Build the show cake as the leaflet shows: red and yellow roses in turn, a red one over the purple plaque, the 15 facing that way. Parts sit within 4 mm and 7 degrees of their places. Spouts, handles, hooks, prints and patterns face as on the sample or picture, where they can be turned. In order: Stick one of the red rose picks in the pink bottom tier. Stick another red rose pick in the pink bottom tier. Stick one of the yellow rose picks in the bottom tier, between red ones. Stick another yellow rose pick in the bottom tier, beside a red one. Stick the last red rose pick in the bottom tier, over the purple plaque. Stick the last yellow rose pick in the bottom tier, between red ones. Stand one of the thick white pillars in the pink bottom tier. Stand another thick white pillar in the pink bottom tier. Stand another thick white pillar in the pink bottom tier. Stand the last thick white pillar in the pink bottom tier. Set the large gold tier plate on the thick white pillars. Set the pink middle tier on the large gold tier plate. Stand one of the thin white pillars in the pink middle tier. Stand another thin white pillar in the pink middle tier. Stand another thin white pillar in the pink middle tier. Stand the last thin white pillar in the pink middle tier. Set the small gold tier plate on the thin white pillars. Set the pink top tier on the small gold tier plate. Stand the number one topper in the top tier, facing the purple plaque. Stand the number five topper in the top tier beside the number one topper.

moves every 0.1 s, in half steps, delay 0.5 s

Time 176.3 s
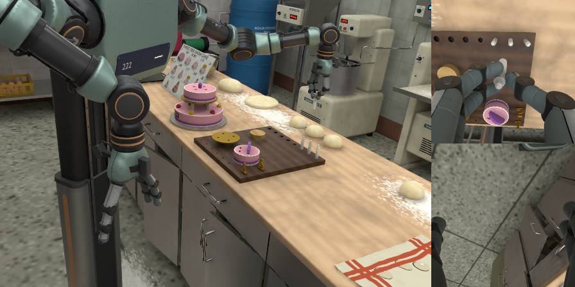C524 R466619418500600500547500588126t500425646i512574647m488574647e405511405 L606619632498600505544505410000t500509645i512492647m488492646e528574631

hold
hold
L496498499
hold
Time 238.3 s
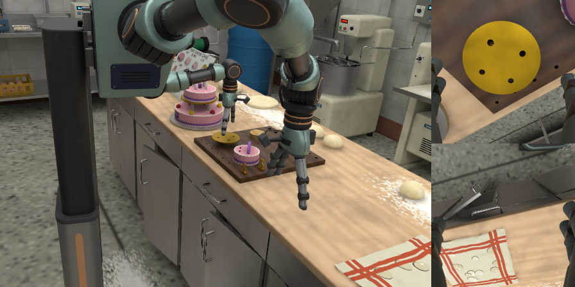C524 R548619454500600500471500596126t500425646i512574647m488574647e514511402 L521660641499600500479500402126t500575645i512426647m488426646e447611616

L497510500
L496524501500500497500
L494534499
L496536498
L497532500
L498526501
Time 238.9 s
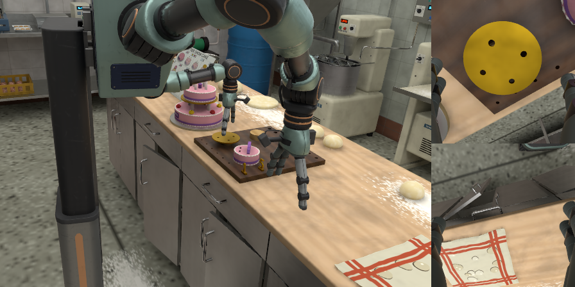C524 R548619454500600500471500596126t500425646i512574647m488574647e514511402 L521660642499600500479500402126t500575645i512426647m488426646e447610616

L498520501
L500516500
L499508498
hold
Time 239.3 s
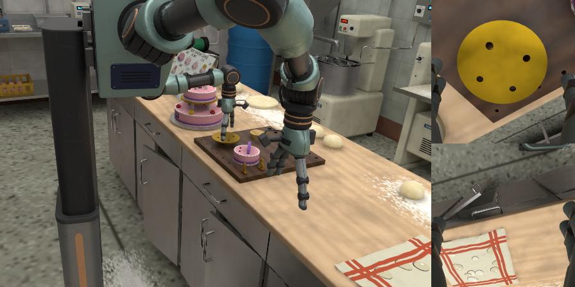C524 R548619454500600500471500596126t500425646i512574647m488574647e514511402 L521667642500600500479500402126t500575645i512426647m488426646e446612614

hold
Lt500491500i500508500m500509500
L496498501500502500500t500488500i500512500m500513500
Lt500489500i500511500m500512500
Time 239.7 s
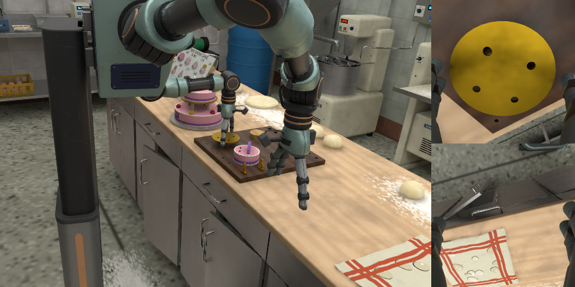C524 R548619454500600500471500596126t500425646i512574647m488574647e514511402 L521673642500600500479500402126t500575645i512426647m488426646e447612613

Lt500491499i500509499m500505499
Lt500499502i500501501m500502501
Lt500488504i500508503m500510503
Lt500478505i500517504m500519504
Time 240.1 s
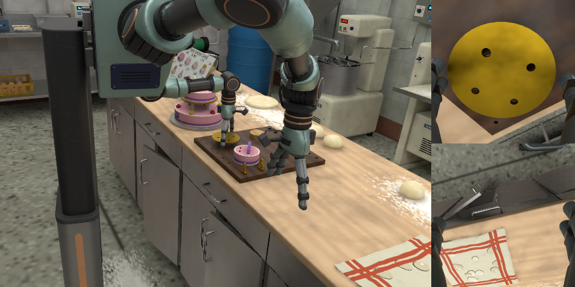C524 R548619454500600500471500596126t500425646i512574647m488574647e514511402 L521673642500600500479500402122t500570646i512431647m488431647e447612613

L498496501t500475503i500519503m500520503
L498484501500498500500t500473502i500520502m500522502
L496468505500496500500
L490448517500492500500
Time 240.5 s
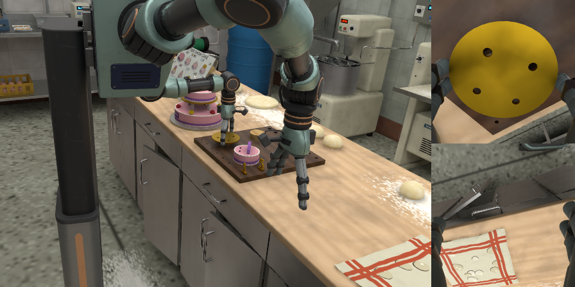C524 R548619454500600500471500596126t500425646i512574647m488574647e514511402 L521673642500600500479500402113t500566646i512436647m488436646e446612613

L484432532500488500500
L478424548499484498500
L474422559499480498500
L471422568498480501500
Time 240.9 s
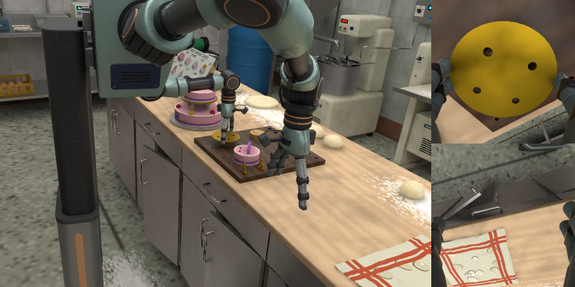C524 R548619454500600500471500596126t500425646i512574647m488574647e514511402 L521670642500600500480500402110t500564647i512437648m488438647e446612613

L469428572498480501500
L467432574500480500500
L466434575500480500500
L465438578500480500500
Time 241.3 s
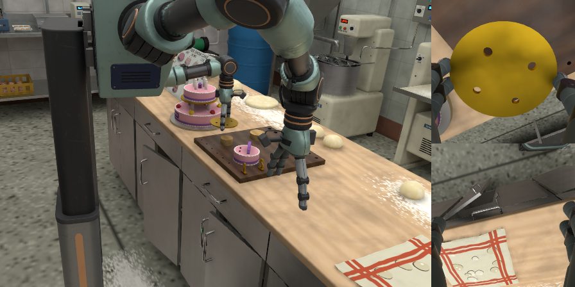C524 R548619454500600500471500596126t500425646i512574647m488574647e514511402 L518656650501600500490500401110t500564647i512437648m488438647e443607622

L465440580500480500500
L465444580500482500500
L463446584500480500500
L462452587501480502500
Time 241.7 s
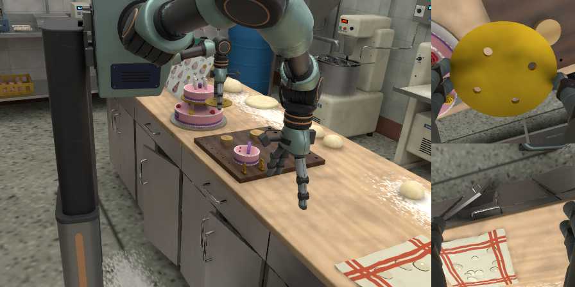C524 R548619454500600500471500596126t500425646i512574647m488574647e514511402 L511640666500600500505500400110t500564647i512437648m488438647e438594637

L462458590501480502500
L463468592502480499500
L461478593502480499500
L463502582503482500500
